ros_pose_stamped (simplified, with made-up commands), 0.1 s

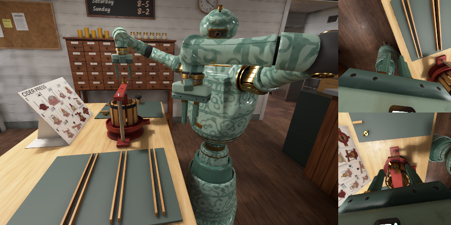R 456 -329 294, 0 0 -100, -96 29 0, 58. L 416 242 228, 1 0 -100, 53 -85 0, 22. Base. Camera 726 628 442, -48 -80 -36, -86 51 2
right_pose: {position: {x: 0.4563, y: -0.3292, z: 0.2936}, orientation: {x: -0.595, y: 0.803, z: 0.002, w: 0.000}}
right_gripper: {position: 0.0579}
left_pose: {position: {x: 0.4164, y: 0.2417, z: 0.2279}, orientation: {x: 0.961, y: 0.275, z: 0.002, w: 0.002}}
left_gripper: {position: 0.0218}
base: {forward: 0.0000, left: 0.0000, turn_left: 0.000}

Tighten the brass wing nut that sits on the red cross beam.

right_pose: {position: {x: 0.4550, y: -0.3300, z: 0.2774}, orientation: {x: -0.595, y: 0.803, z: 0.000, w: -0.001}}
left_pose: {position: {x: 0.4164, y: 0.2418, z: 0.2276}, orientation: {x: 0.961, y: 0.275, z: 0.002, w: 0.002}}
